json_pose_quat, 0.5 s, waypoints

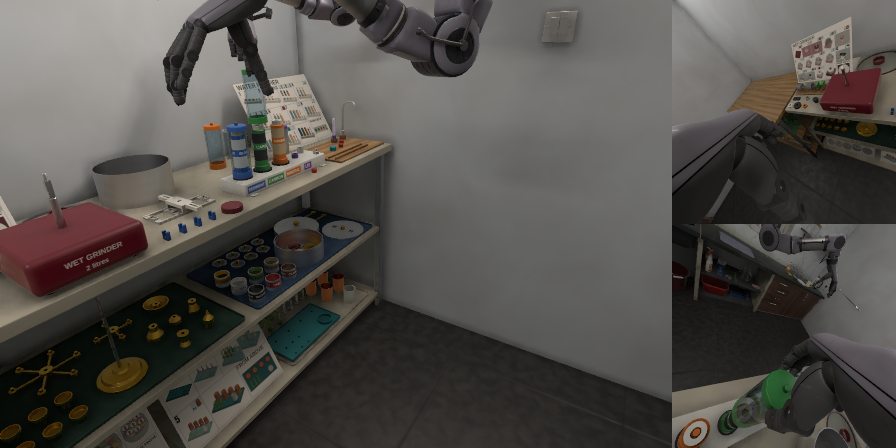R 406 -375 1159, 0 0 -100, 17 99 0, 51, tips 15 14 124, 23 80 125, 5 81 125, -12 43 56, -28 40 51. L 553 286 1184, 0 0 -100, -100 0 0, 96, tips 15 12 123, 26 -105 124, 5 -106 125, -16 -106 122, -40 -102 103. Base. Camera 609 890 1252, -30 -86 -42, -94 34 -3
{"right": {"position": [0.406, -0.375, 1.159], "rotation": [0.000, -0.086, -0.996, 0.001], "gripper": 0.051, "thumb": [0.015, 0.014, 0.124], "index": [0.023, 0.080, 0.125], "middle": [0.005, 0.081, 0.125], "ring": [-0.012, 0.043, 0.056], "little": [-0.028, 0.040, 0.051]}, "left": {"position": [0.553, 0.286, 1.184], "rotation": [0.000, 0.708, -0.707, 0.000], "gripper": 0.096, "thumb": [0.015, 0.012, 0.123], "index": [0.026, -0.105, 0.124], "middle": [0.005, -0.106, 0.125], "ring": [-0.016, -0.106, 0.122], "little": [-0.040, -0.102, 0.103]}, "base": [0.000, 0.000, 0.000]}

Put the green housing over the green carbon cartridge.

{"right": {"position": [0.407, -0.378, 1.077], "rotation": [0.002, -0.087, -0.996, 0.000], "gripper": 0.036, "thumb": [0.017, 0.038, 0.119], "index": [0.023, 0.067, 0.123], "middle": [0.005, 0.068, 0.122]}, "left": {"position": [0.553, 0.285, 1.184]}}
